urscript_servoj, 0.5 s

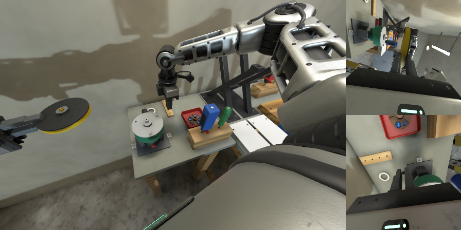R joints 105 46 -116 103 -83 73 -27, 447 -214 140, 0 0 -100, -99 17 0, 9. L joints 95 58 -120 84 14 72 -27, 452 170 260, -8 -100 0, 0 0 100, 13. Torso joints 467. Base. Head -30 48. Camera 108 -40 498, 58 -33 -74, -50 -87 0
servoj([1.8358, 0.7990, -2.0255, 1.7898, -1.4458, 1.2761, -0.4686]) # right
rq_move(234) # right
servoj([1.6498, 1.0142, -2.0924, 1.4682, 0.2463, 1.2630, -0.4676]) # left
rq_move(224) # left
set_torso([0.467])
set_base([0.000, 0.000, 0.0000])
set_head([-0.5223, 0.8363])

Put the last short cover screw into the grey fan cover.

servoj([1.9269, 0.5621, -1.9109, 1.7610, -1.3009, 1.3785, -0.2780]) # right
rq_move(255) # right
servoj([1.6511, 1.0156, -2.0915, 1.4698, 0.2480, 1.2635, -0.4665]) # left
rq_move(255) # left
set_torso([0.466])
